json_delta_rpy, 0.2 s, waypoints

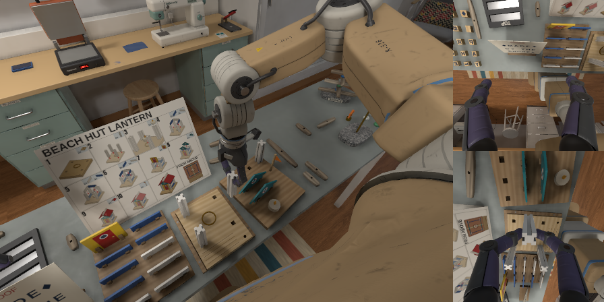R 346 -281 170, -1 -1 -100, -100 4 1, 14, tips 0 -15 145, 0 16 146. L 345 222 345, 0 0 -100, 0 -100 0, 126, tips 0 75 146, 0 -74 147. Base. Head -38 48. Camera 78 -49 678, 52 -41 -75, -62 -79 0

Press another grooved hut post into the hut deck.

{"right": {"position": {"x": -39.0, "y": 30.1, "z": -17.3}, "rotation": {"roll": 0.3, "pitch": 0.4, "yaw": -0.3}, "grip": 0.00, "thumb": {"thumb_x": 0.0, "thumb_y": 25.4, "thumb_z": -12.7}, "index": {"index_x": 0.0, "index_y": -35.1, "index_z": -21.0}}, "left": {"position": {"x": 0.1, "y": 0.1, "z": -0.2}, "rotation": {"roll": 0.0, "pitch": -0.1, "yaw": 0.0}}, "base": {"forward": 0.6, "left": -0.1, "turn_left": 0.0}, "head": {"pan": 0.7, "tilt": 0.0}}
